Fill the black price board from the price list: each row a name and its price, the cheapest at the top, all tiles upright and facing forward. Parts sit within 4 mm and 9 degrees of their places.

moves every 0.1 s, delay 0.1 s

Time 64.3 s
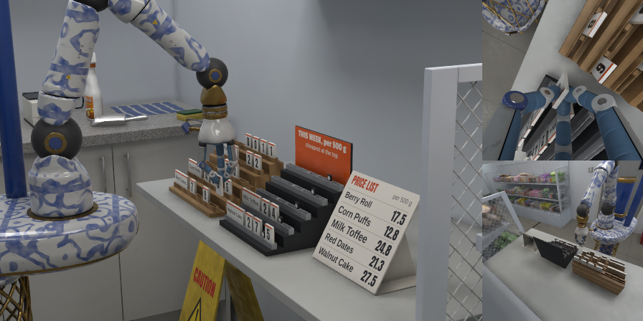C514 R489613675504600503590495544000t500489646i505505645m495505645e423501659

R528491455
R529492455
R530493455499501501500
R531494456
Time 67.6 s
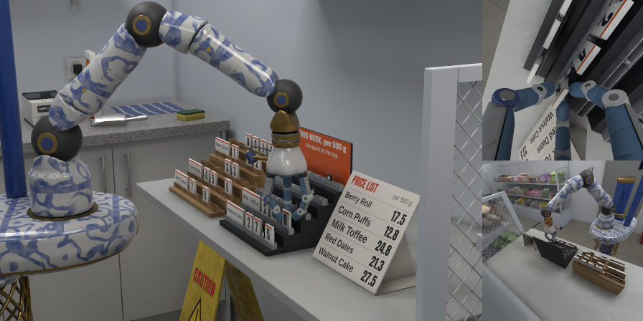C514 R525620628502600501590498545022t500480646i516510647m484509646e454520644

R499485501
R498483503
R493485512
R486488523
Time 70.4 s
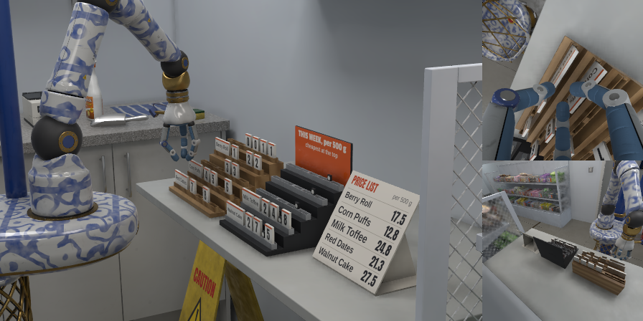C514 R460614736504600502590496544022t500480646i516509646m484510646e422504678

hold
R500502499
hold
hold
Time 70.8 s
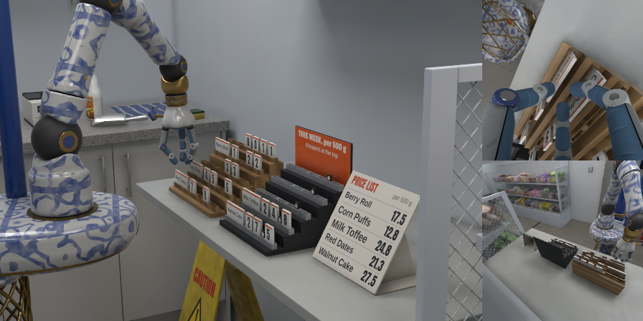C514 R460616737504600502590495544022t500480646i516509646m484510646e423505680

R501505500
R502511500
R502517500
R501519500t500502500i498499500m502499500
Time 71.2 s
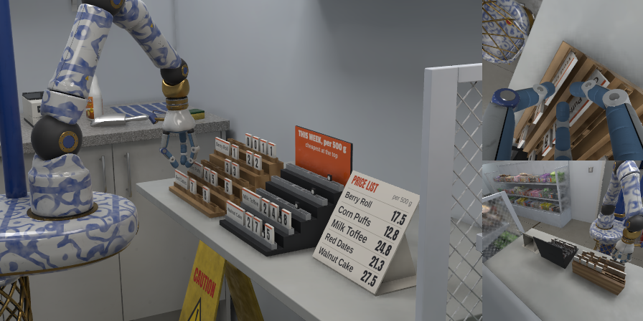C514 R460620737504600502590496544022t500480646i516509646m484510646e425507681

R500517500t500504500i496498500m504497500
R500513500
R500509499t500504500i496498500m504497500
R500505500t500504500i496498500m504498500
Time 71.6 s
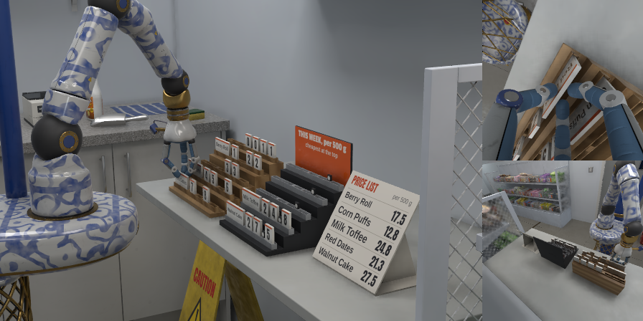C514 R460626737504600502590496544015t500484646i513508646m487507647e427508684

Rt500504500i496498500m504498500
R500500500t500499500i496497500m505497500
Ri496497500m500499500
Ri495497500m499500499
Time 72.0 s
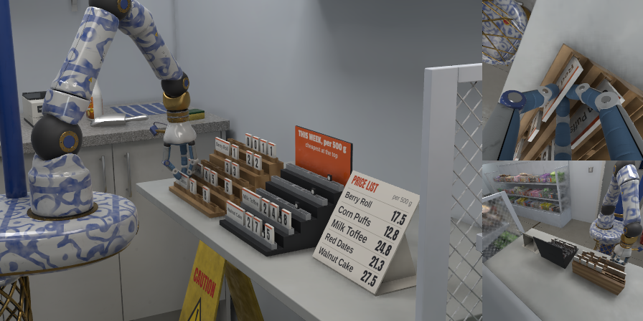C514 R460626737504600502590495544008t500485647i509505647m491505647e427509684

Ri495497499
R500499500t500506497i493495495m509495495
R500495500t500518491i480488484m523487485
R500490500t500527483i470482471m533481472
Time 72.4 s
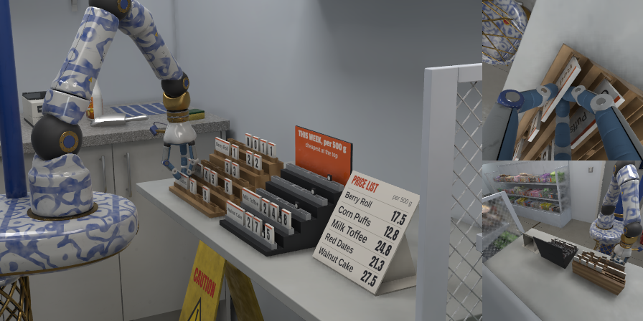C514 R460626737504600502590495544004t500486646i505504646m493504645e427509684

R500483499t500528481i468481467m533481468
R501478498m532481469
R505472493
R511470486
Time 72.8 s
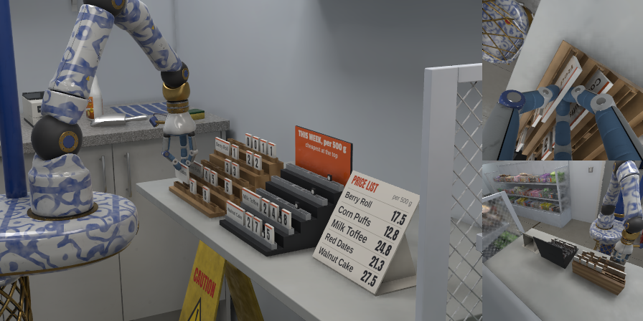C514 R461619736504600502590495544000t500488645i505503645m495503644e424507681

R520473476
R528478467
R533484461
R534488459
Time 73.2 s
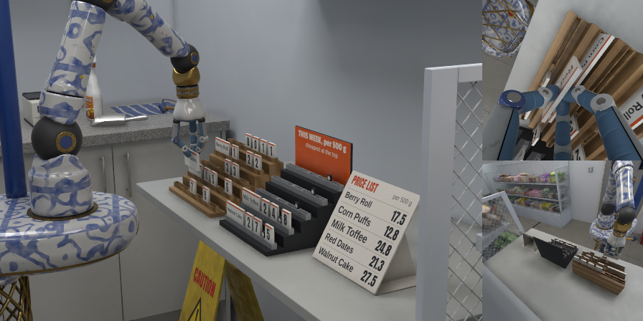C514 R470608725504600503590495544000t500488645i505503645m495503644e421503673

R534491458
R534492458499500501500
R535494458
R535495458
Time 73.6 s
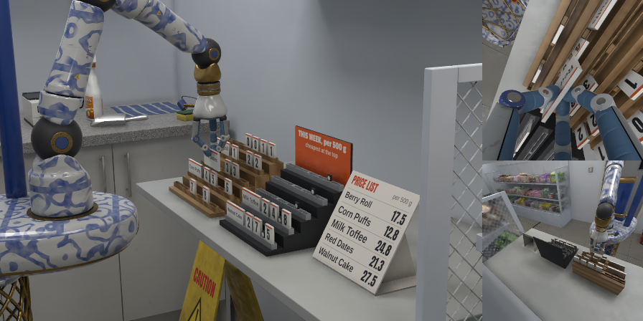C514 R484604708503600503590496544000t500488645i505503645m495503644e423502667

R535496458
R534496458
R534498458
R534499459499500500500
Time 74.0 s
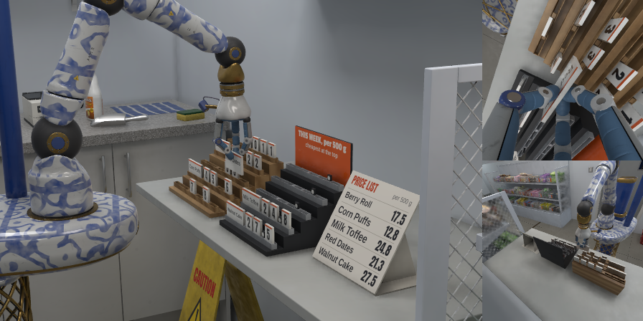C514 R499603691502600503590497544000t500488645i505503645m495503644e428504664

R534501460
R532503462
R525507468
R518510477
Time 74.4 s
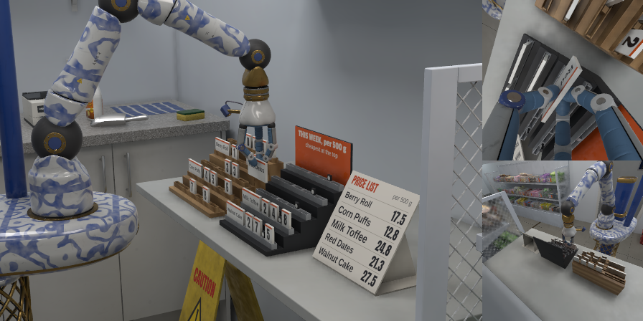C514 R512604674502600502590498544000t500488645i505503645m495503644e437507660

R510512488
R505510495
R501506499499501500500
hold
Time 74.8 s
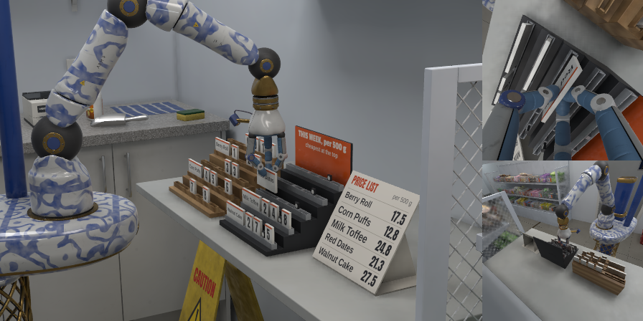C514 R516608670502600502590497544000t500488645i505503645m495503644e442510659

hold
hold
R500502500499500499500
R501504500
R501506500499500500500
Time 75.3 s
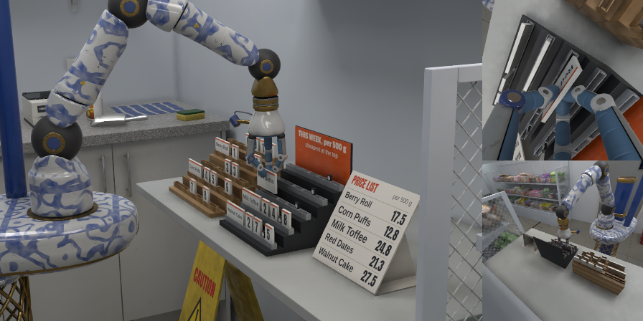C514 R516609670502600501590498544000t500488645i505503645m495503644e442510659

R500507500t500521487i474485477m525485478
R500508500t500507496i490494494m510494494
R500508500t500499500i501500500m499500500
R500507500t500499500i501501500
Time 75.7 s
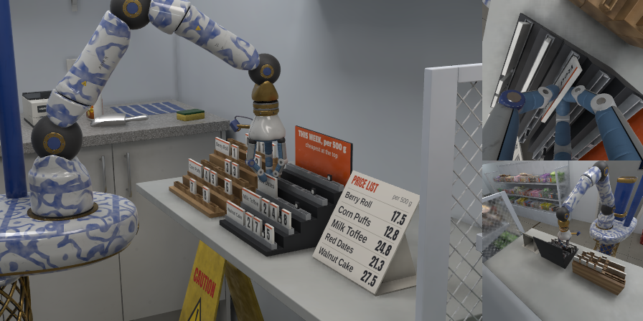C514 R517612670502600500590498544001t500487645i505503645m494503645e444511660

R500505500t500499499i501501499m499501499
Rt500499499i501501499m499501499
Rt500496500i505503500m495503500
Rt500494501i508504501m493504501
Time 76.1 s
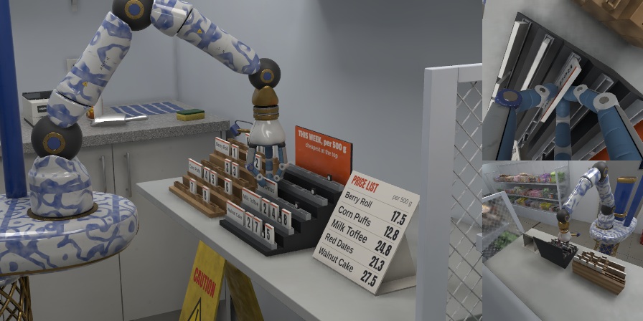C514 R517614670502600500590498544007t500484645i507505645m492505645e445512660

Rt500496501i508504501m493503502
Rt500499501m495502502
R500499500t500502500
R500495500t500502500
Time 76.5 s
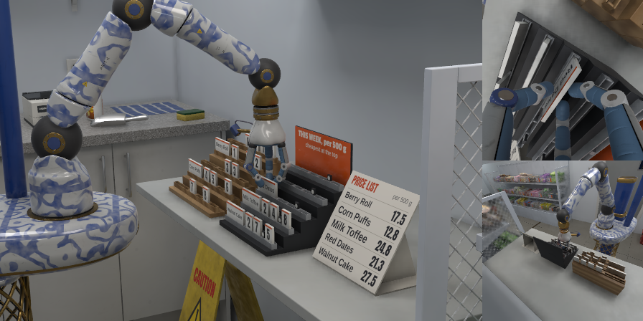C514 R517614670502600500590498544021t500479646i515509646m485508646e445512660

R499490500m499501500
R499484501
R499478504
R497477516
